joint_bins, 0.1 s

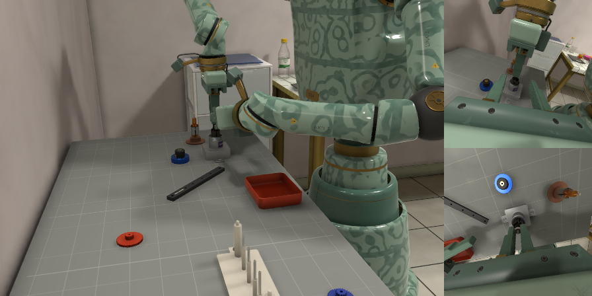R joints 111 8 -124 102 -101 66 -98, 423 -19 101, 0 0 -100, -20 -98 0, 12. L joints 31 40 -41 103 131 -62 -59, 423 60 126, -1 -97 -25, -100 1 0, 48. Torso joints 288. Base. Camera 778 968 399, -33 -88 -34, -93 36 -3

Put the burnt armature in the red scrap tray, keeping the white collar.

133 130 130 131 131 131 126 1 129 123 125 126 122 131 129 111 128 128 128 128
